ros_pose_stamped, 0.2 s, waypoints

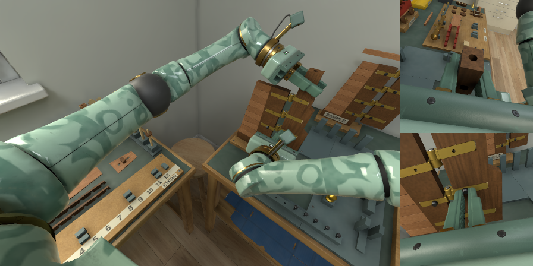R 601 -9 122, 96 -21 -17, -21 -98 -1, 7. L 619 -30 276, -20 -93 -32, -98 21 0, 22. Base. Camera 183 39 483, 62 34 -71, 48 -88 0
right_pose: {position: {x: 0.6009, y: -0.0090, z: 0.1225}, orientation: {x: 0.759, y: -0.083, z: 0.642, w: 0.066}}
right_gripper: {position: 0.0070}
left_pose: {position: {x: 0.6186, y: -0.0302, z: 0.2762}, orientation: {x: 0.510, y: -0.631, z: 0.366, w: 0.455}}
left_gripper: {position: 0.0220}
base: {forward: 0.0000, left: 0.0000, turn_left: 0.000}

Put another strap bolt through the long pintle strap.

right_pose: {position: {x: 0.6027, y: -0.0101, z: 0.1228}, orientation: {x: 0.759, y: -0.084, z: 0.642, w: 0.066}}
right_gripper: {position: 0.0000}
left_pose: {position: {x: 0.6180, y: -0.0298, z: 0.2767}, orientation: {x: 0.511, y: -0.630, z: 0.365, w: 0.456}}
left_gripper: {position: 0.0199}
